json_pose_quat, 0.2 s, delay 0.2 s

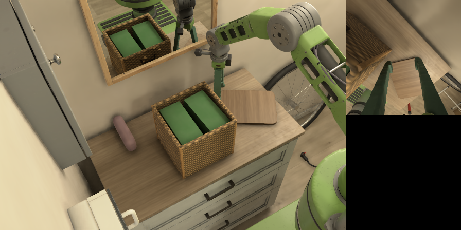R 742 70 100, -2 -1 -100, 78 -63 -1, 90. Camera -107 649 1307, 56 -23 -80, -47 -88 -8
{"arm": {"position": [0.742, 0.070, 0.100], "rotation": [0.000, 0.903, 0.430, -0.009], "gripper": 0.090}}

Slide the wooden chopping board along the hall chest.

{"arm": {"position": [0.754, 0.084, 0.050], "rotation": [-0.002, 0.879, 0.476, 0.001], "gripper": 0.089}}
